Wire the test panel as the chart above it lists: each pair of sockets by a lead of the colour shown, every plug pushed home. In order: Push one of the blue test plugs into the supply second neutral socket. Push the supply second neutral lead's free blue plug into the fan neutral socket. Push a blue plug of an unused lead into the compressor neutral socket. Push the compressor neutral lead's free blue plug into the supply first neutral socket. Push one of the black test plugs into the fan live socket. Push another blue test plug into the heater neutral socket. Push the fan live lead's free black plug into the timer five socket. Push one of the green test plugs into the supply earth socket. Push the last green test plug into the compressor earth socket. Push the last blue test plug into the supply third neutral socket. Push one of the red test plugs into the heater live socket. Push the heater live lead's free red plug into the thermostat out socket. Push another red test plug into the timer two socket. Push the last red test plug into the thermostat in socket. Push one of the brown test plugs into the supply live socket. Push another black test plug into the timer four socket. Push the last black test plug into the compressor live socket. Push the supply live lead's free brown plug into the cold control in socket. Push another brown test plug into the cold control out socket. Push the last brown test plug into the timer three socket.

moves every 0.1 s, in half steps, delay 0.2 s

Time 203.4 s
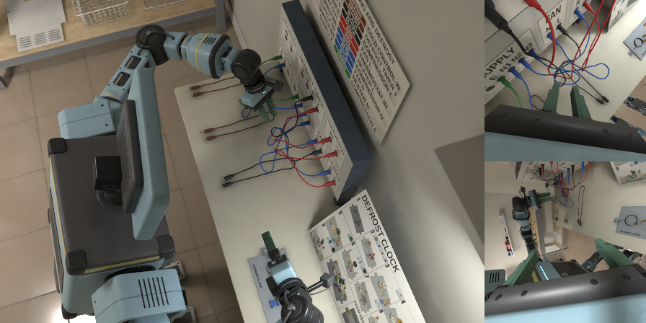C565 R516805332478555581537581455110e476788232 L514854456530589465426499433023e423815499

L429542568502564499500
L428540571502564499500
L427544572500564500500
L428544571498566501500
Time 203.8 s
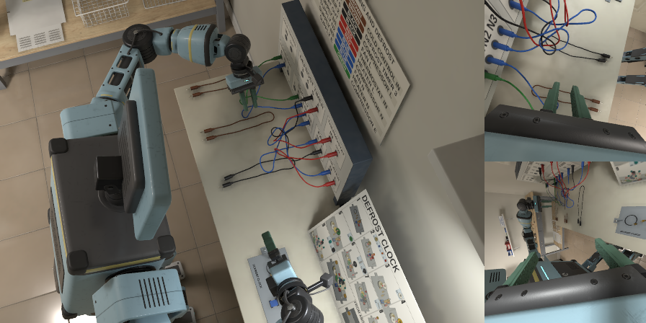C565 R516805332478555581537581455110e476788233 L498863471511588455403500476023e414818501

L428544571498566501500
L430544573500564500500e493502500
L428544574500564500500
L426544575500566500500
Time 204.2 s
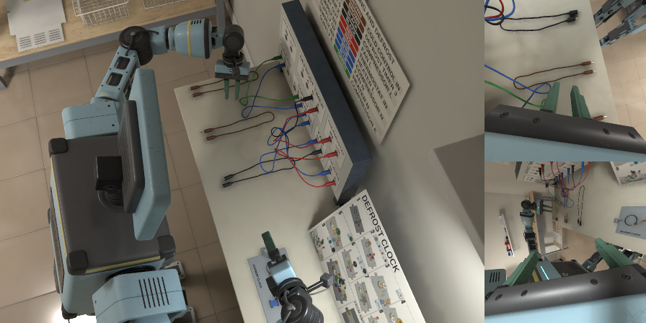C565 R516806332478555581537581455110e476788233 L481873487487587453403499524023e412820501

L426546575500568500500
L429544576500566500500
L432542573501562502500
L441536564501554502500
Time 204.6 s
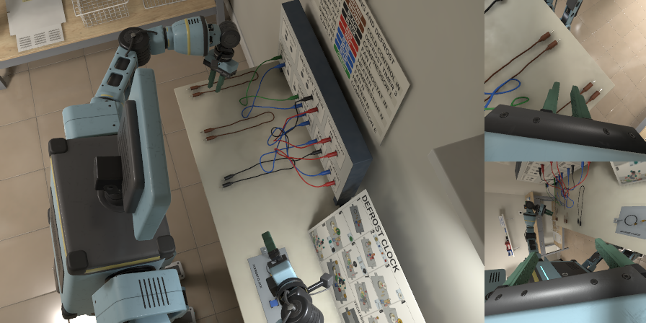C565 R516806332478555581537581455110e476788233 L465883504466587464427500568023e410822502

L458526547500540500500
L478516527500524500500
L491508512
hold
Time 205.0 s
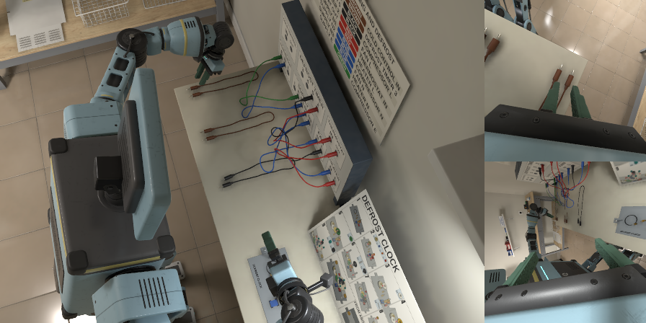C565 R516805332478555581537581455110e476788233 L453889516455587478455500589023e408823502

hold
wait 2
L492512496502500499504
L485526494500500497500
L484534495
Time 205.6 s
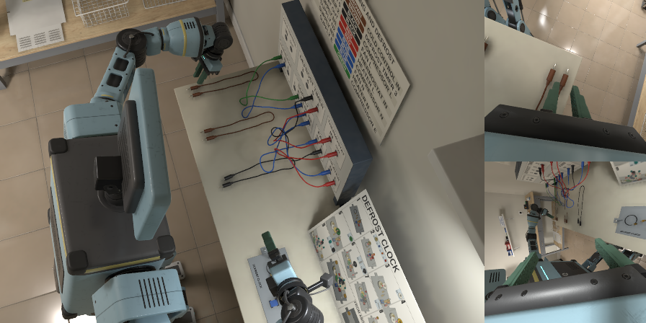C565 R516805332478555581537581455110e476788233 L452890516455587479457499590023e407823502

L486536495e493500500
L492532496
L498522497
L499512498
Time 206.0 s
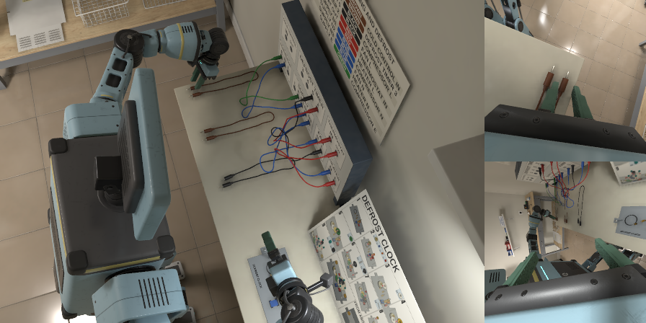C565 R516806332478555581537581455110e476788233 L449898515456587479457500590027e405824502

L498502501502500499500
hold
hold
L500502500500500500473
